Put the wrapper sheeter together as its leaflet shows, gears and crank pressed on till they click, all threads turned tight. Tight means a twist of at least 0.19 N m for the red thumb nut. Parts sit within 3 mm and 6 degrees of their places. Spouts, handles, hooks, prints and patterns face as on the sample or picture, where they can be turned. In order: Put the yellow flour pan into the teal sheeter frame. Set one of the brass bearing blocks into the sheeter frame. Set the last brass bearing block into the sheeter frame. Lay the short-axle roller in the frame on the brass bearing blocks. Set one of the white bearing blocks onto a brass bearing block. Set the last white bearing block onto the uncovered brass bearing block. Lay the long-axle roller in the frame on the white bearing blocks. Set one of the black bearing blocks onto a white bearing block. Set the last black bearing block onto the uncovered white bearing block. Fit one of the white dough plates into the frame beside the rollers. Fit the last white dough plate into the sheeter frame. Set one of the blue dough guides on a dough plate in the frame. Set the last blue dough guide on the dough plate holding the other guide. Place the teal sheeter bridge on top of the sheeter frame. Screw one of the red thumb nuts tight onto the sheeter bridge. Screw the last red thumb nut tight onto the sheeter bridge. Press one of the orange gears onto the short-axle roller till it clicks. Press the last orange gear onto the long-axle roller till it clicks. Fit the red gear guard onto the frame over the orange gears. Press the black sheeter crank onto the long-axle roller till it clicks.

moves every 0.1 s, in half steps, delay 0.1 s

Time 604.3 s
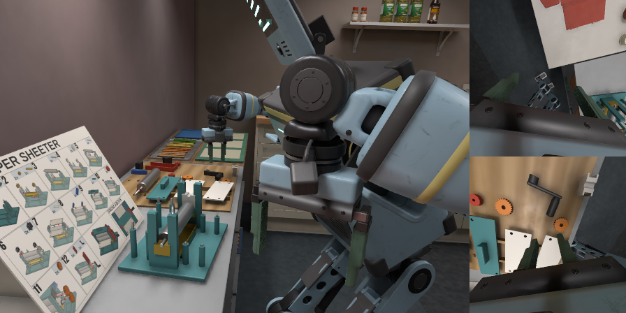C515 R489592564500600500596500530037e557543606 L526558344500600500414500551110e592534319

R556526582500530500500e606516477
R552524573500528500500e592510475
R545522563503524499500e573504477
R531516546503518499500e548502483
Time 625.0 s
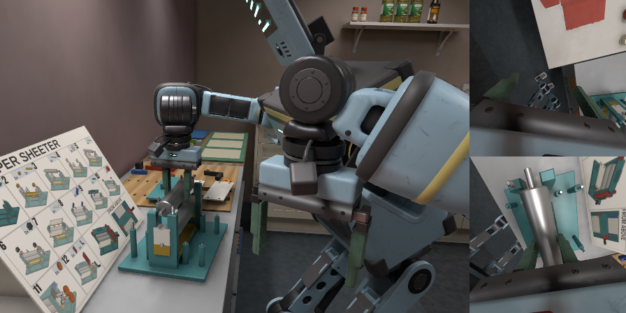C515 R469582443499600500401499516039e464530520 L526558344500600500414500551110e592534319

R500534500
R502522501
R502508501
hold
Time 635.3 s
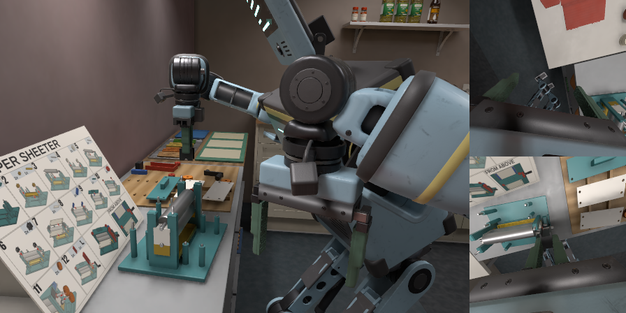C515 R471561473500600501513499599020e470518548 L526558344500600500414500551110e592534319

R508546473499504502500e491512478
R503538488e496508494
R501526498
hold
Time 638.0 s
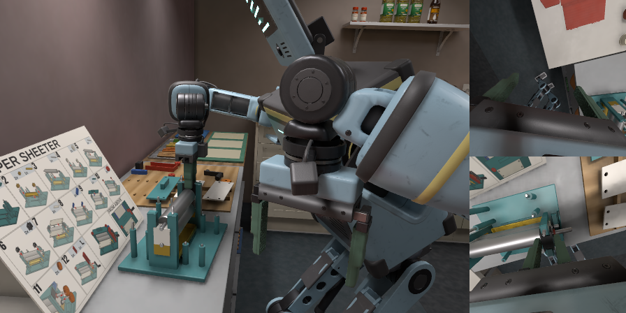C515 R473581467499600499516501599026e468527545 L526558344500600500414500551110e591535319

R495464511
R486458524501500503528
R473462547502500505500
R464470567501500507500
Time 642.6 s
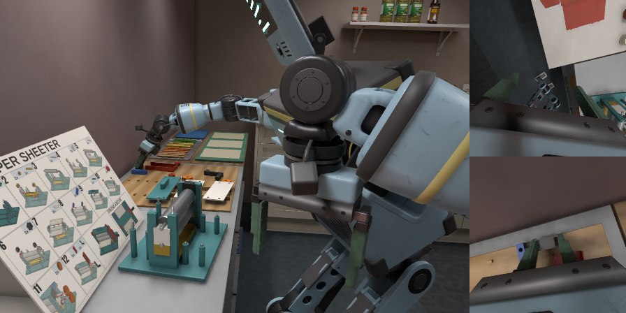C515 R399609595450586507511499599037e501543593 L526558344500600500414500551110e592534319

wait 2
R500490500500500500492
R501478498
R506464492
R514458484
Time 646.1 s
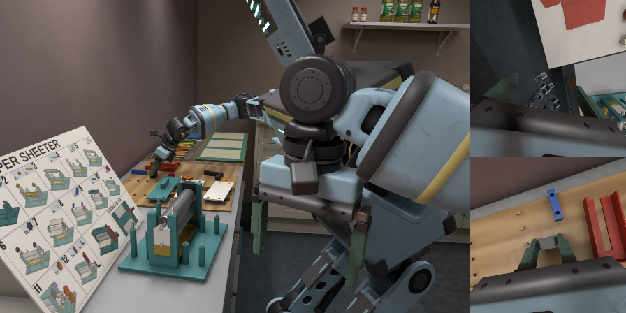C515 R420609571450586506512500599037e515541600 L526558344500600500414500551110e592534319

R500500500500500500509
hold
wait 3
R500494500
R500484500
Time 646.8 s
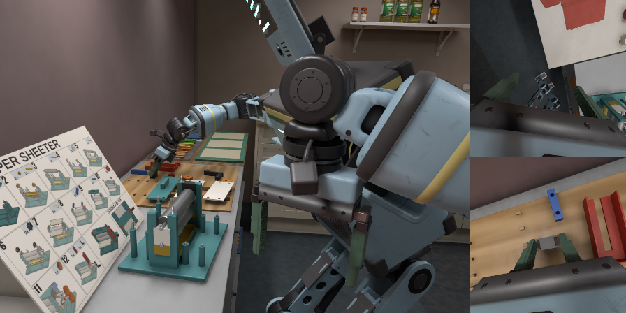C515 R420609571450586506512500599046e515541600 L526558344500600500414500551110e592534319

R500470500
R500462500500500500492
R500460500496504498500
R500466500495510496500
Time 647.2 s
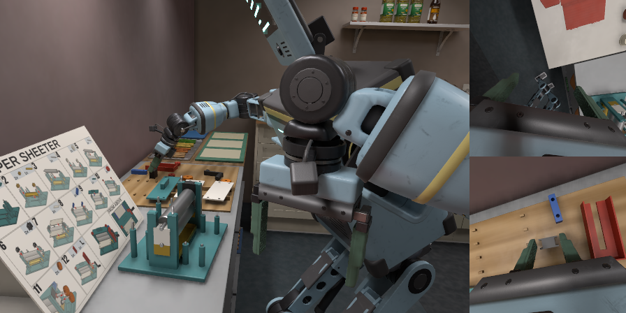C515 R420604571450586506512500599041e516541601 L526558344500600500414500551110e592534319

R499478502492518494500
R500490500488524492500
R502498501485528491500
R500502500484528492500
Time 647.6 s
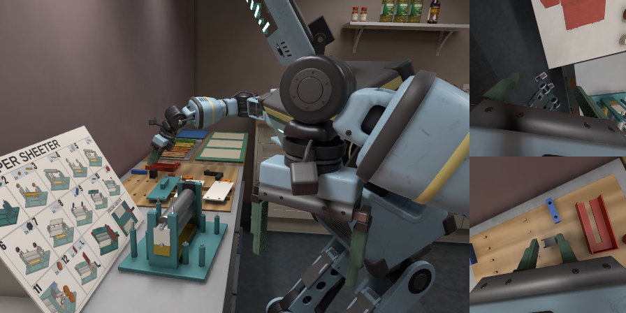C515 R420598571455589506527507596038e514540600 L526558344500600500414500551110e592534319

R500504500485530491500
R501504498485530491500
R500502500486532491500
R502502501487532490500
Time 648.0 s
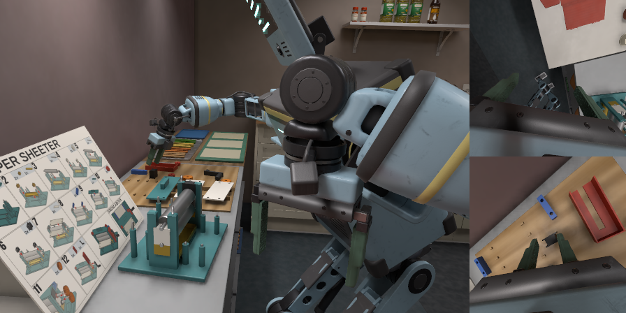C515 R420599571463593505549515586038e511540599 L526558344500600500414500551110e592534319

R503504499487532490500
R502504501489532490500
R500504500489532490500
R500502500489532490500
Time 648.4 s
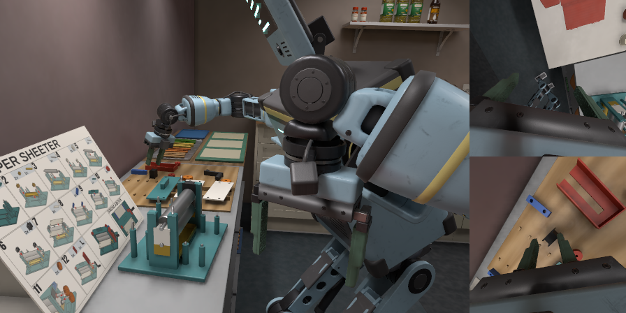C515 R420600571470595504567518572038e509540597 L526558344500600500414500551110e592534319

R501502498490532489500
R501502498492532489500
R502504501492532489500
R502504501492532489500e486496491
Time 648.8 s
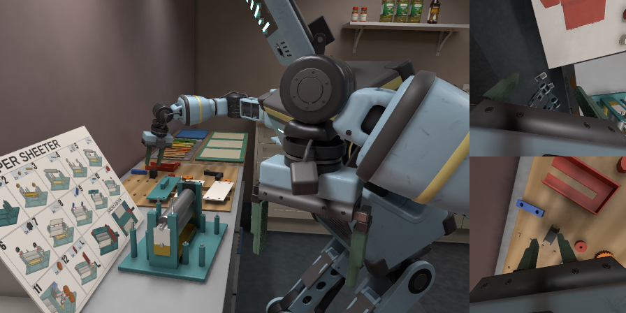C515 R421600571479598503585517550038e505541595 L526558344500600500414500551110e592534319

R500502500494534490500
R500502500494534488500
R503504499494532488500
R502502501496532489500
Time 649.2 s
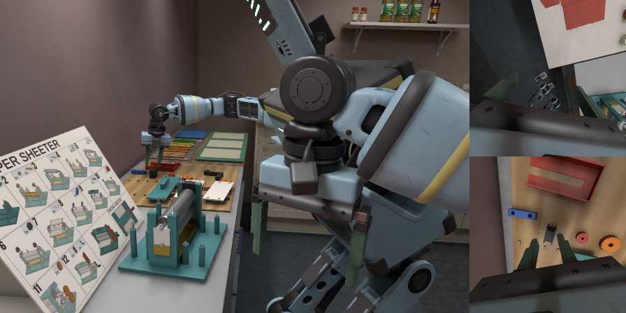C515 R421601571487599502595512529038e502540593 L526558344500600500414500551110e592534319

R500502500496534489500
R501502498496534489500
R502502501498530490500
R500502500497524492500
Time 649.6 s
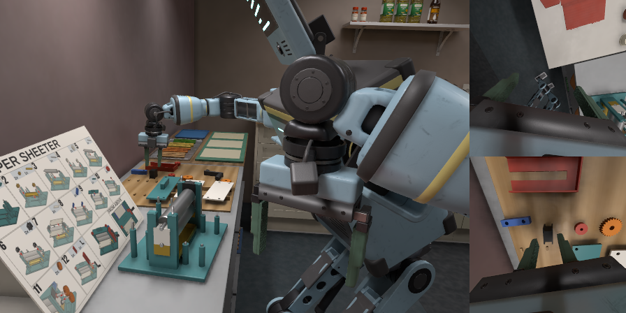C515 R421601571496600501600504501038e498541590 L526558344500600500414500551110e592534319

R500502500498518495500
R500500500500512496500
hold
hold
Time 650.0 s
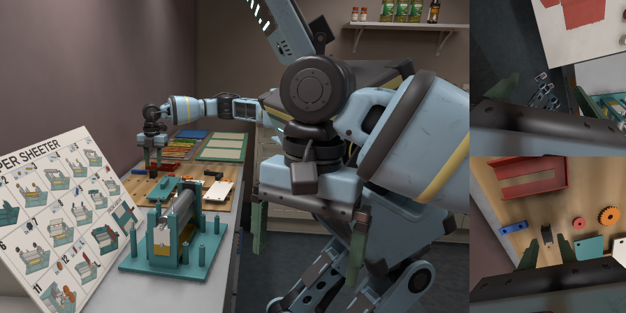C515 R421602571501600500599499488038e496541589 L526558344500600500414500551110e592534319

hold
R500506500499500502500
R501514498499502502500
R501522498e500498500
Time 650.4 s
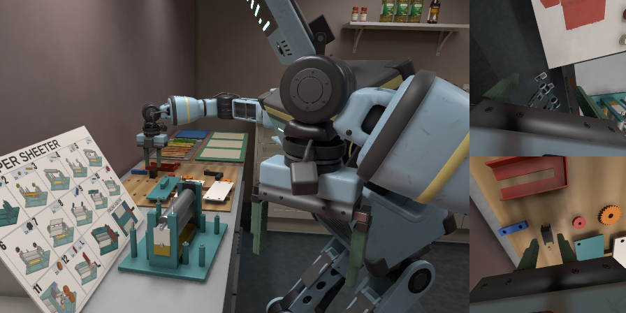C515 R421602571500600500599500488038e496541589 L526558344500600500414500551110e592534319

R498526499
R498520499
R500516500
R500508500
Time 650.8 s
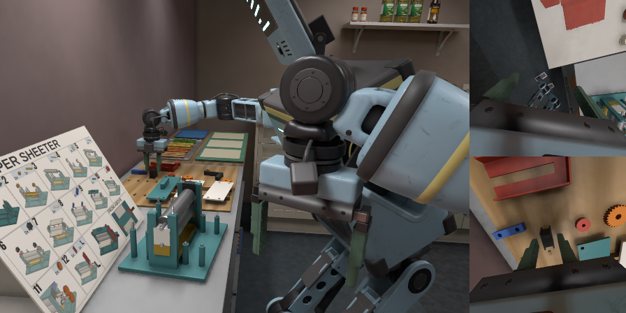C515 R421607571500600500599500487038e496542589 L526558344500600500414500551110e592534319

hold
hold
R500500500500502500477
hold
hold
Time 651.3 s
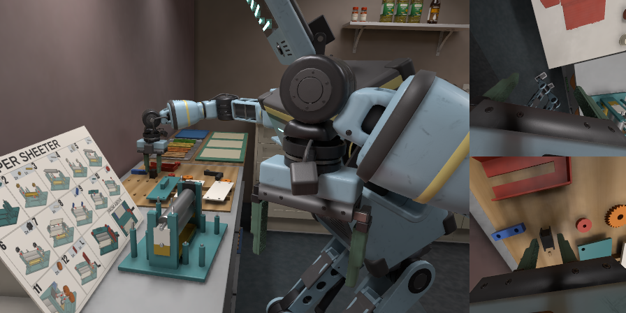C515 R421608571500600500599500487032e496542589 L526558344500600500414500551110e592534319

hold
hold
R500500500500500500492
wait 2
R501492498
R502482496500498500500
R505468485500494500500
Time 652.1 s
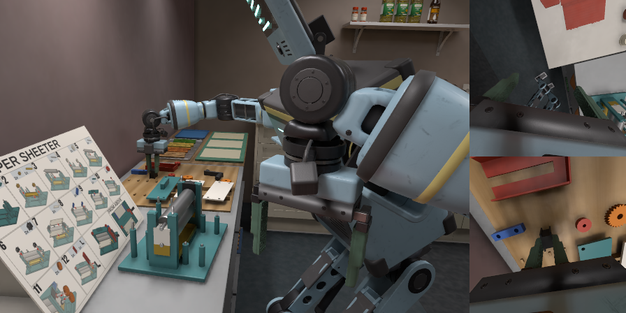C515 R421607571500600500599500487020e496541589 L526558344500600500414500551110e592534319

R509460467500490500500
R516456443500484500500
R522456424500478500500
R526456413500474500500
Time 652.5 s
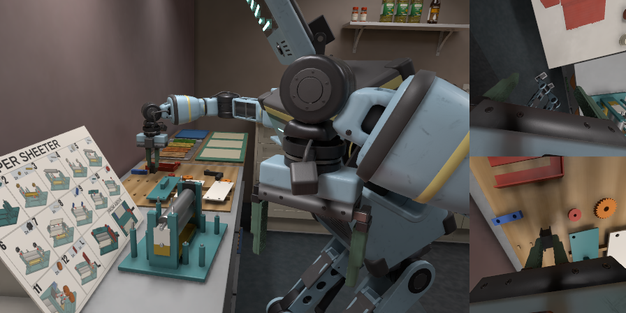C515 R423599564500600500600500494020e496540589 L526558344500600500414500551110e592534319

R527458406500470500500
R527460405501470498500e481484484
R527462406499472497500
R527460405498472499500
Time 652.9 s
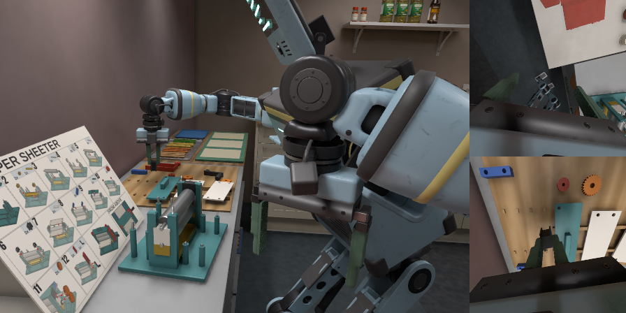C515 R429590544499600500599501515020e494537587 L526558344500600500414500551110e592534319

R527460405500472500500
R529460405500472500500
R529462405498470499500
R527460405498470499500e463476456
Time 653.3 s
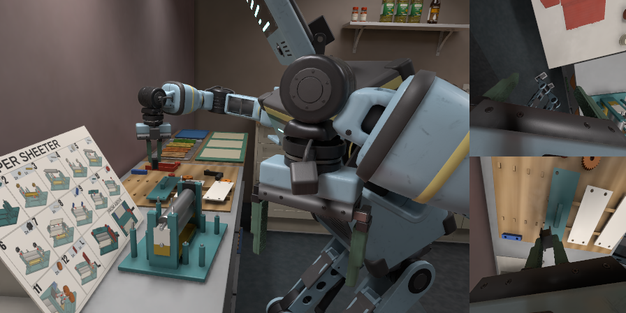C515 R435581523500600500593500536020e487535580 L526558344500600500414500551110e592534319

R527460405501472498500
R527462406501472498500
R527464405500472500500
R527472405500472500500
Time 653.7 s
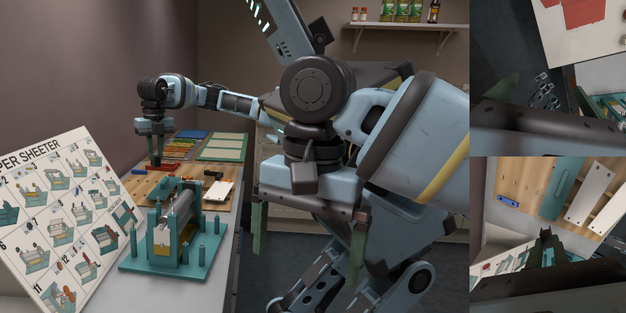C515 R441573502500600500583500556020e478530569 L526558344500600500414500551110e592534319

R528480403498472499500
R529490401498472499500
R527498400500472500500e471486422
R527502400500472500500
